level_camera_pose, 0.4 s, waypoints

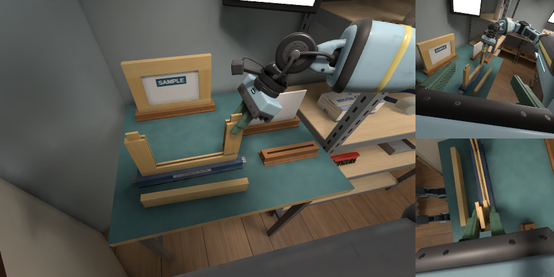R 70 336 332, -49 87 -10, -21 -1 98, 18. L -345 121 91, 82 25 51, 52 1 -85, 110. Base. Head -12 49. Camera 513, 0 76 65, 100 0 0
R517584333451587490479499598018 L414530273582525551552501415110 B500500500 E500500

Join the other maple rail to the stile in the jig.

R517586333452587491479499598000 E502500
